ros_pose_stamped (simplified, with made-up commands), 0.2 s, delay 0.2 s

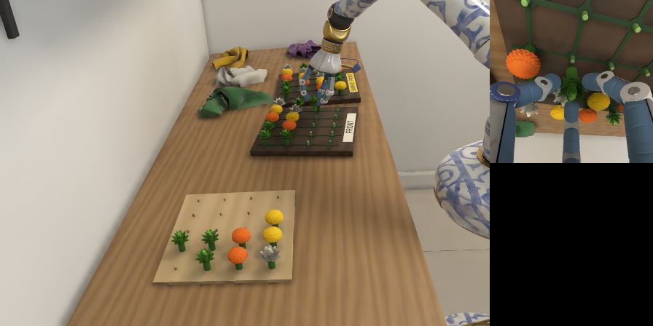R 472 -470 88, 33 0 -94, 41 90 14, 29, tips 0 -22 146, 20 11 146, -20 12 146. Base. Camera 469 1045 663, 14 -88 -45, -99 -10 -11
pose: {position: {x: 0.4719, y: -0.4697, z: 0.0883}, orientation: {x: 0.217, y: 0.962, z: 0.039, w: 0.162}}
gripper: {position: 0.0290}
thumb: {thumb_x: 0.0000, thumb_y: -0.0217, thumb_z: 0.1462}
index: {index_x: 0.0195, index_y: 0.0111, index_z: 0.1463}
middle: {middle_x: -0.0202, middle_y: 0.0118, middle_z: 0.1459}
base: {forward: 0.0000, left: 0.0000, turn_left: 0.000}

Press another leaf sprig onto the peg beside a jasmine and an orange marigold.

pose: {position: {x: 0.4710, y: -0.4684, z: 0.0841}, orientation: {x: 0.217, y: 0.962, z: 0.039, w: 0.162}}
gripper: {position: 0.0145}
thumb: {thumb_x: 0.0000, thumb_y: -0.0104, thumb_z: 0.1412}
index: {index_x: 0.0055, index_y: 0.0021, index_z: 0.1393}
middle: {middle_x: -0.0061, middle_y: 0.0036, middle_z: 0.1390}
base: {forward: 0.0001, left: 0.0002, turn_left: 0.000}
